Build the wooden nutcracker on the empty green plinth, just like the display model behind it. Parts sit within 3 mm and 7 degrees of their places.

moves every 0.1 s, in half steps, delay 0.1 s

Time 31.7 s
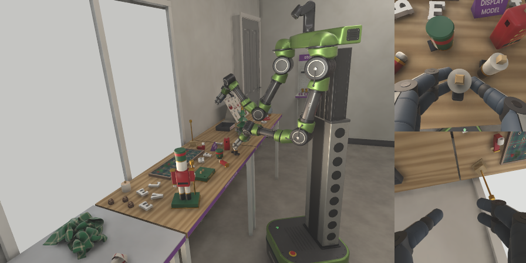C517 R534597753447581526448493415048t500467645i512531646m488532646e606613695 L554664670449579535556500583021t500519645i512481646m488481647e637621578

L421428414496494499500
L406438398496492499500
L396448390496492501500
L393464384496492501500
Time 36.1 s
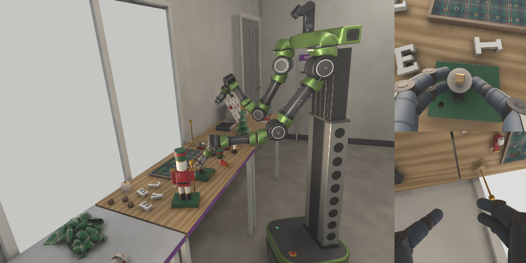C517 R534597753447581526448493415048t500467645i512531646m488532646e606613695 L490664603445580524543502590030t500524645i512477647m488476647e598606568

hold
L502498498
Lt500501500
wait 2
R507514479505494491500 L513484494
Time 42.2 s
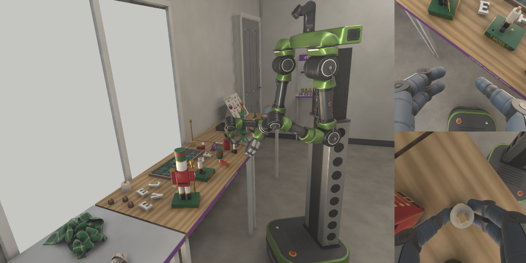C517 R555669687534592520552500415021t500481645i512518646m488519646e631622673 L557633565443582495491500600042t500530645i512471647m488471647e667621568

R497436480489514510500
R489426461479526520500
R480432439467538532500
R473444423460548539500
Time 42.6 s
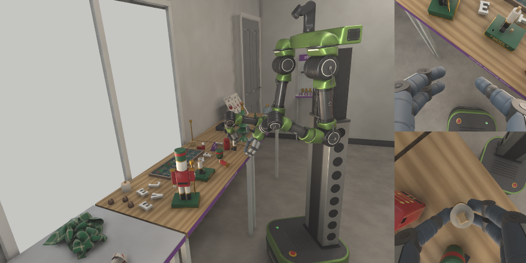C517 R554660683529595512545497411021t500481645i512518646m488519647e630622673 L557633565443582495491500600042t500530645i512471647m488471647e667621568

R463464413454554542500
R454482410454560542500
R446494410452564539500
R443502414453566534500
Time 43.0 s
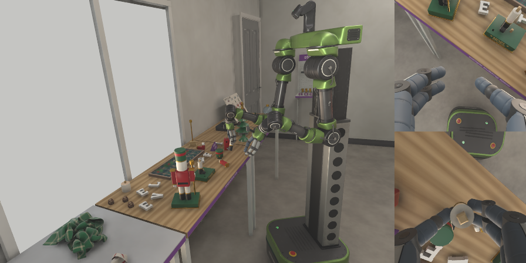C517 R547655670506599484520483403021t500481645i512518646m488519647e629622673 L557633565443582495491500600042t500530645i512471647m488471647e668621568

R440502419452568528500
R439502425451570522500
R438500431452574516500
R441500437451574510500
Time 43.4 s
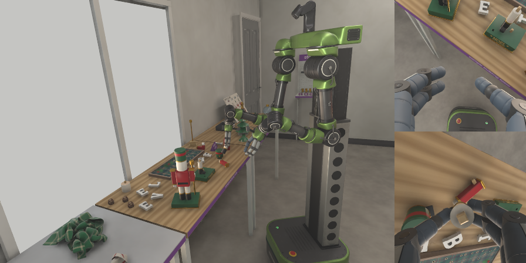C517 R537656656481591462489460409021t500481645i512518646m488519647e628622673 L557633565443582495491500600042t500530645i512471647m488471647e667621568

R443498441452576504500
R446496444453576500500
R448494446454576493500
R451492447458576489500
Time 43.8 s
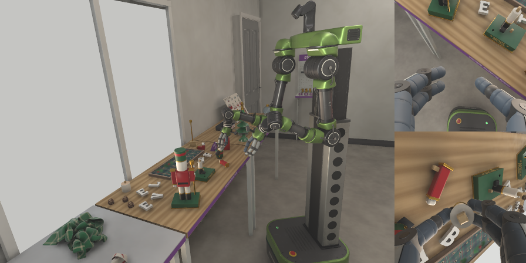C517 R526655645459578452454437437021t500481645i512518646m488519647e624621672 L557633565443582495491500600042t500530645i512471647m488471647e668621568

R455494447459578485500
R457494446462578478500
R456492444463576474500
R456492443464574468500
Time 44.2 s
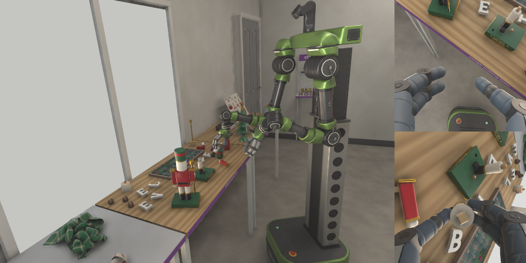C517 R518654637447573457429434476021t500481645i512518646m488519647e619620671 L557633565443582495491500600042t500530645i512471647m488471647e668621568

R451488439467572463500
R449484436470572456500
R441478429474570452500
R435476426477568449500
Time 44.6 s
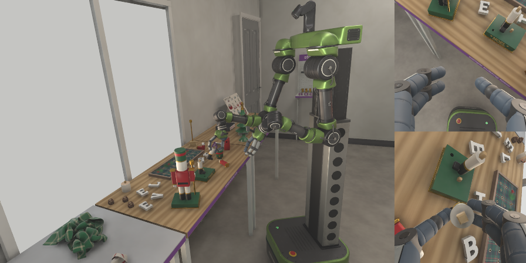C517 R511653628447577464416447512021t500481645i512518646m488519647e611617668 L557633565443582495491500600042t500530645i512471647m488471647e668621568

R429476425479566447500
R429482429481566446500
R435498438482568450500
R447516448484564456500
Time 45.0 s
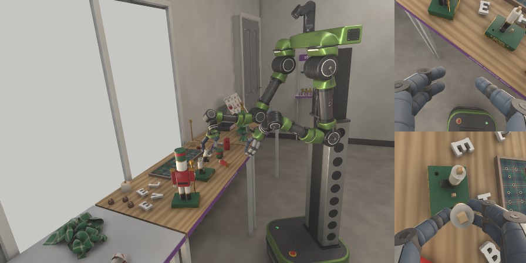C517 R500650617459587472416475548021t500481645i512518646m488519647e593609663 L557634564443582495491500600042t500530645i512471647m488471647e668621568

R463534464488554467500
R478542477492540477500
R490534489496524487500
hold
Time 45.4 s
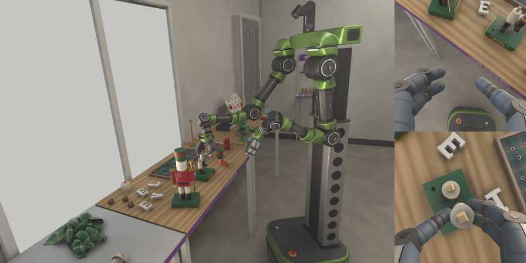C517 R494656611468592478430493571021t500481645i512518646m488519647e583601659 L557634564443582495491500600042t500530645i512471647m488471647e668621568

hold
hold
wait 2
R502500500
R501504496502502498500
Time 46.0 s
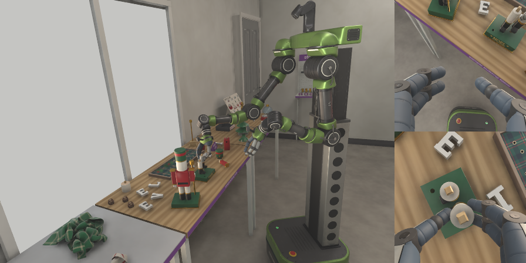C517 R493657611469593478432494573021t500481645i512518646m488519647e582600659 L557634564443582495491500600042t500530645i512471647m488471647e668621568

R501506494501502496500
R501508494
R501512496
R504514499
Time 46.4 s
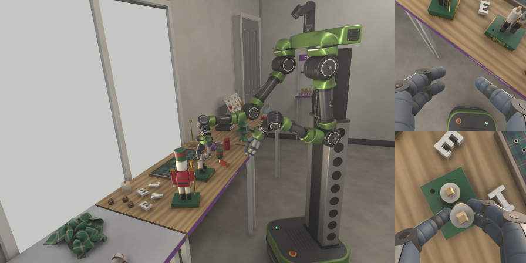C517 R493658610470593479432495573021t500481645i512518646m488519647e581599658 L557633565443582495491500600042t500530645i512471647m488471647e668621568

R502514500
R502514502
R502514502
R502514502
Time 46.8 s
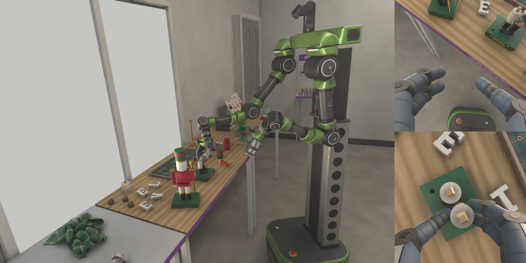C517 R493661610471593479432495573021t500481645i512518646m488519647e581598658 L557633565443582495491500600042t500530645i512471647m488471647e668621568

R502514502
R502512502
hold
hold
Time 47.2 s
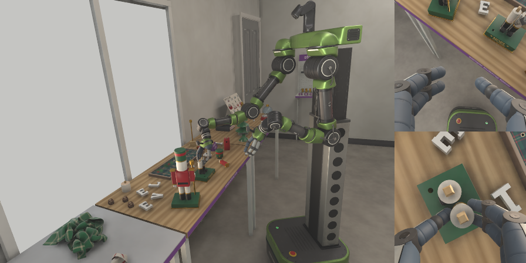C517 R493663610471593479432495573021t500481645i512518646m488519647e580598658 L557634564443582495491500600042t500530645i512471647m488471647e668621568

hold
R502502500t500506498
Rt500503499i500498499m500497499
Rt500499500i500501500m500501500
R502502502t500498500i500502500m500502500
Rt500497500i500503500m500503500
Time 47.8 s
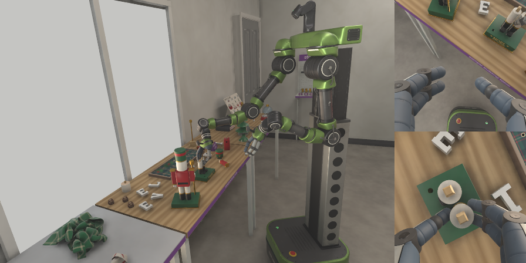C517 R493664610471593479432495573023t500480645i512519646m488520647e580598658 L557634565443582495491500600042t500530645i512471647m488471647e668621568

Rt500496500i500504500m500504500
Rt500491500i500508500m500508500
Ri500508500
hold
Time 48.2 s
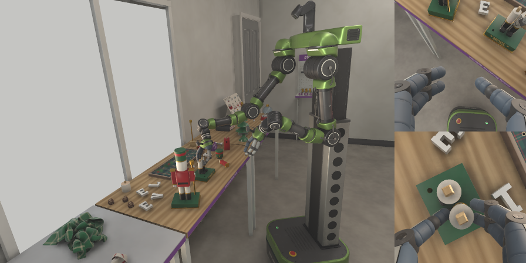C517 R493664610471593479432495573031t500476645i512523646m488524647e580598658 L557634564443582495491500600042t500530645i512471647m488471647e668621568

hold
hold
hold
R505480503
R508462511
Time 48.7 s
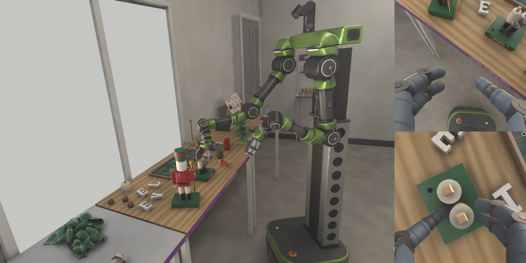C517 R493664610471593479432495573042t500470645i512529646m488529647e580598658 L557633565443582495491500600042t500530645i512471647m488471647e668621568

R519446531498504500500
R534442555498510500500t500496500i500504500m500505500
R551448587496516503500t500487500i500513500m500513500
R566456615496524503500t500479500i500521500m500521500
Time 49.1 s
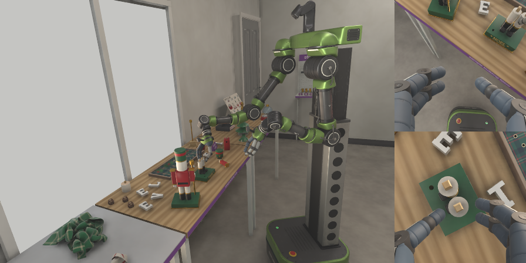C517 R496656615470593479434496575045t500468645i512531646m488530647e587604662 L557634564443582495491500600042t500530645i512471647m488471647e668621568

R577466633495530505500t500481500i500520500m500519500
R583474642495534505500i500513500m500513500
R585482644495538505500
R585486646495540505500t500498500
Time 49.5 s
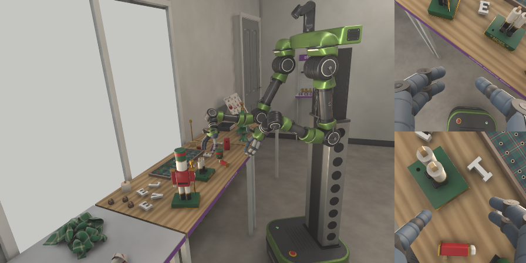C517 R507651635464592482447496585085t500448645i512551647m488550647e605615671 L557633565443582495491500600042t500530645i512471647m488471647e668621568

R583490646493542507500
R583494646495542507500
R583498644495542507500
R585500644495542509500
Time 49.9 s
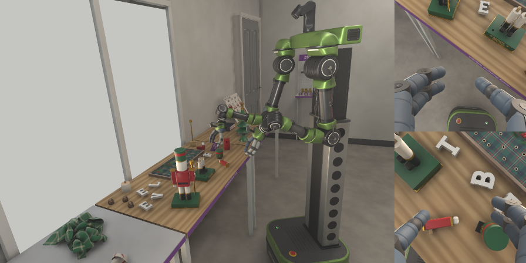C517 R518650655458590486465498594087t500447646i512552647m488551647e619620676 L557633565443582495491500600042t500530645i512471647m488471647e668621568

R585502644497542509500
R585504644497542509500
R583506644499540508500
R583510644499538508500
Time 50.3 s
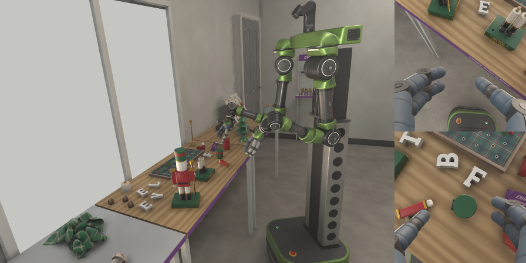C517 R532650681452587495489500599087t500447646i512552647m488551647e639623675 L557633565443582495491500600042t500530645i512471647m488471647e667621568

R580516641501536506500
R577520633501532506500
R566520615501526504500
R554518592501518504500
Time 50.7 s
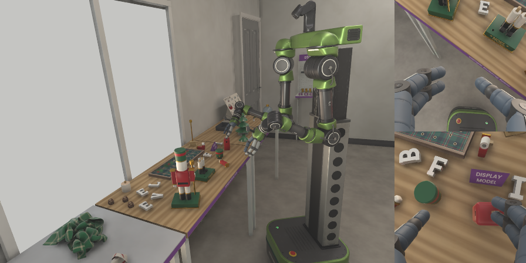C517 R544652703448585504508500600087t500447646i512552647m488551647e646623672 L557633565443582495491500600042t500530645i512471647m488471647e667621568

R534514559
R519508531
R508504513502504500500
R505500503502502500500
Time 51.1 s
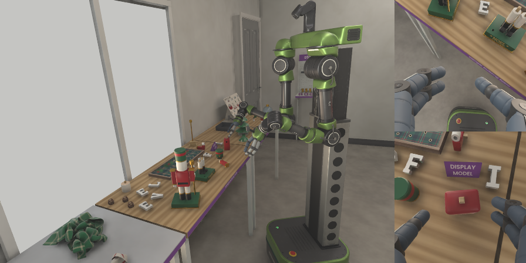C517 R550655712447585507514501599087t500447646i512552647m488551647e646623671 L557633565443582495491500600042t500530645i512471647m488471647e667621568

hold
hold
R494516501
R486536502
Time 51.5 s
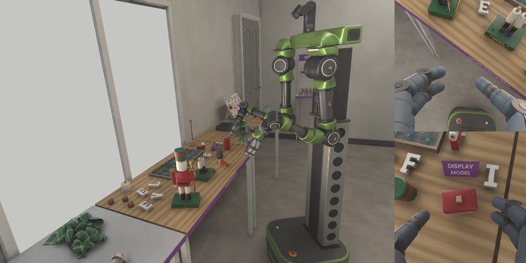C517 R550655712447585508515500599087t500447646i512552647m488551647e646623670 L557633565443582495491500600042t500530645i512471647m488471647e667621568

R480556501
R478568502
R480566501
R482560503
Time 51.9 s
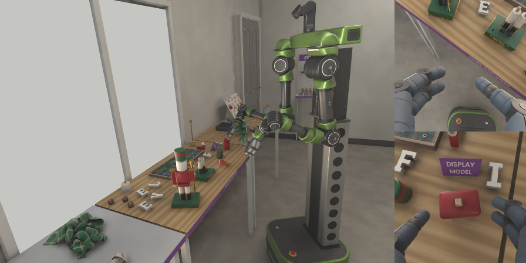C517 R547662713448585508515500599087t500447646i512552647m488551647e645623671 L557633565443582495491500600042t500530645i512471647m488471647e667621568

R486548502
R490538502
hold
R498512500
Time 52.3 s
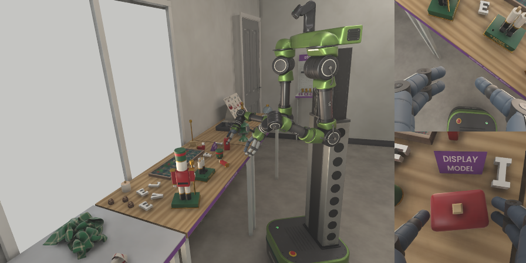C517 R544671713447585508515500599087t500447646i512552647m488551647e644623673 L557633565443582495491500600042t500530645i512471647m488471647e667621568

hold
Rt500504500i500496500m500497500
Rt500512500i500488500m500489500
hold
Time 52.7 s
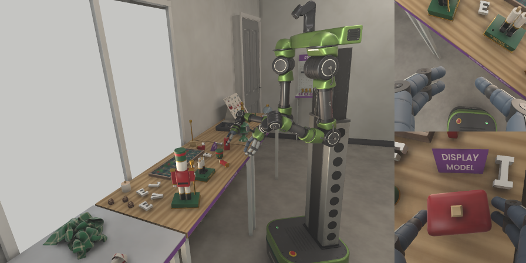C517 R544672713447585508515500599085t500449646i512550647m488550647e643623673 L557633565443582495491500600042t500530645i512471647m488471647e667621568

Rt500512500i500488500m500489500
Rt500512500i500488500m500489500
Rt500502500i500498500m500499500
Rt500507499i500494499m500495499
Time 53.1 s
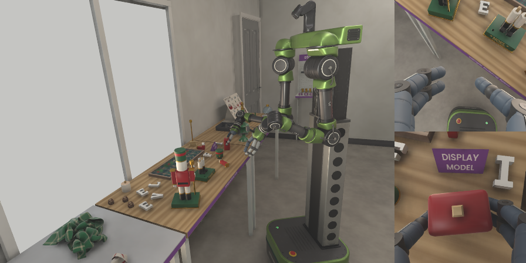C517 R544672713448585508515500599063t500460645i512540646m488540647e643623673 L557633565443582495491500600042t500530645i512471647m488471647e667621568

Rt500514497i500490498m500491498
Rt500516497i500488498m500489498
Rt500517497i500486498m500487498
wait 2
R502480498
R499458494
R488434478500502500500
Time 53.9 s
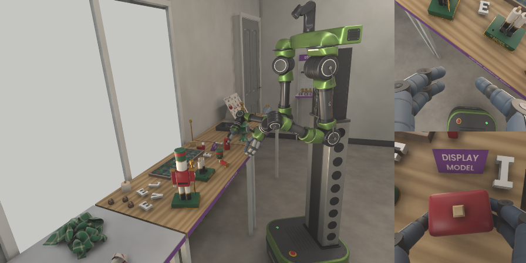C517 R544670713447585508514500599063t500460645i512540646m488540646e643623673 L557633565443582495491500600042t500530645i512471647m488471647e667621568

R477418459502506498500
R461412427502508498500
R449414399500508500500
R439426376498508500500
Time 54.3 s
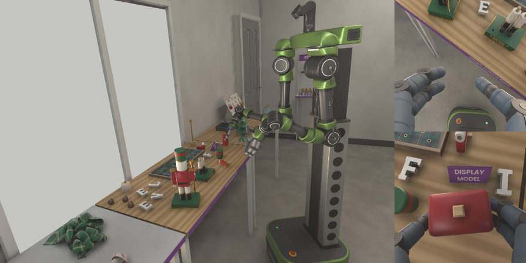C517 R538658704449585510518499598063t500460645i512540646m488540646e644623673 L557633565443582495491500600042t500530645i512471647m488471647e667621568

R432440363
R429450356500506500500
R426454352
R424452352500506502500
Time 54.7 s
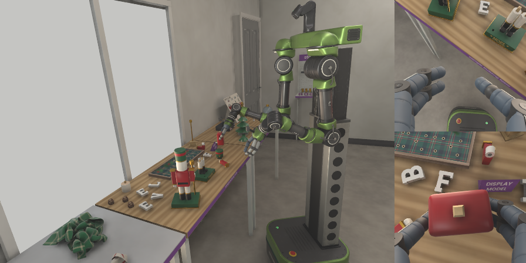C517 R527650683450586513522498598063t500460645i512540646m488540646e640623675 L557633565443582495491500600042t500530645i512471647m488471647e667621568

R426452352498508502500
R428454352498510502500
R432456349496512503500
R434460347496510503500
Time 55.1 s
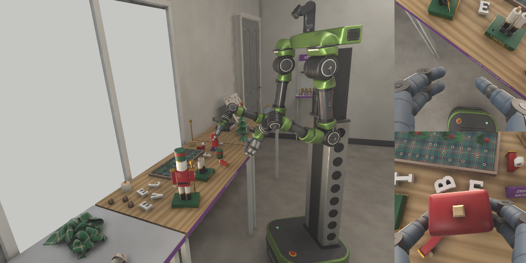C517 R515643660451586515527498596063t500460645i512540646m488540646e629622674 L557633565443582495491500600042t500530645i512471647m488471647e667621568

R436460347496510503500
R436458347498510502500
R438454348499512504500
R438452348501514504500
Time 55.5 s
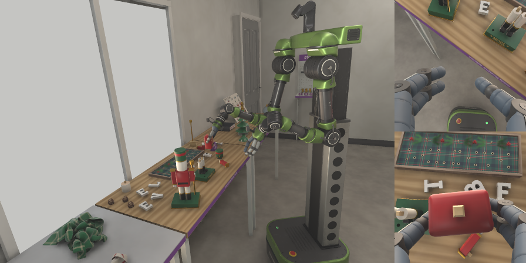C517 R505637637451585518533499595063t500460645i512540646m488540646e615619667 L557633565443582495491500600042t500530645i512471647m488471647e668621568

R438458350499518504500
R443480355498518502500
R449508367498516502500
R463532399498512500500
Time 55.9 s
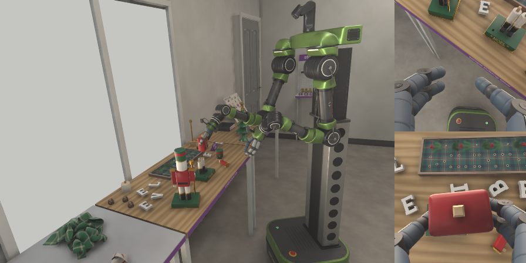C517 R495633614452585523542499591063t500460645i512540646m488540646e603612655 L557634564443582495491500600042t500530645i512471647m488471647e668621568

R476544431
R488536465500504500500
hold
hold
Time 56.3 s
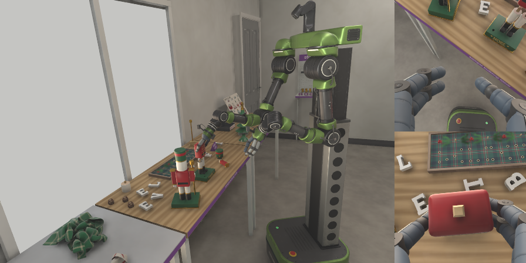C517 R491639605453585525545499589063t500460645i512540646m488540646e599609650 L557634564443582495491500600042t500530645i512471647m488471647e668621568

hold
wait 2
R502500502498500502500
R505502503
R505506505
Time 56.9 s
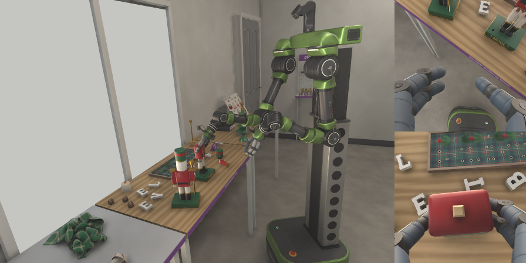C517 R491640605453585524545500589063t500460645i512540646m488540646e599609650 L557634564443582495491500600042t500530645i512471647m488471647e668621568

R505510505
R503512504
R502512502
R502512502
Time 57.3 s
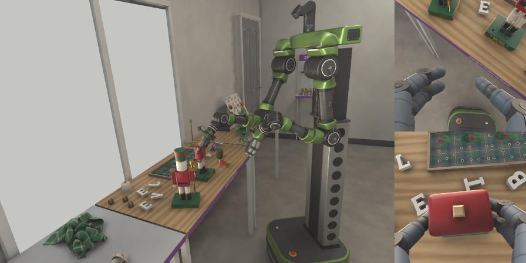C517 R492641606452584524545500589063t500460645i512540646m488540646e600610651 L557633564443582495491500600042t500530645i512471647m488471647e668621568

R502514502
R502514502
R502514502
R502512502
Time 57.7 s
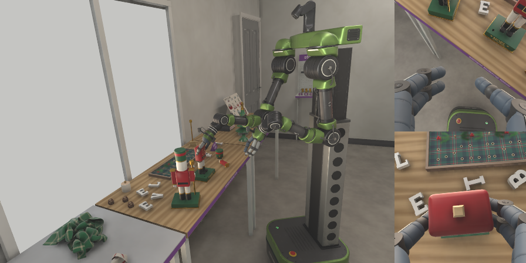C517 R492644606452585524545500589063t500460645i512540646m488540646e600610651 L557634564443582495491500600042t500530645i512471647m488471647e668621568

R502510502
hold
hold
hold
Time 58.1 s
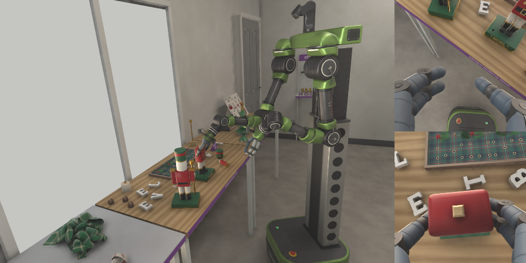C517 R492645606452584524545500589063t500460645i512540646m488540646e601610651 L557633564443582495491500600042t500530645i512471647m488471647e668621568

R502502500t500511498i500490499m500491499
Rt500503500i500497500m500497500
Rt500499500i500501500m500501500
Rt500498500i500502500m500502500
Rt500497500i500503500m500503500
Rt500495500i500504500m500504500
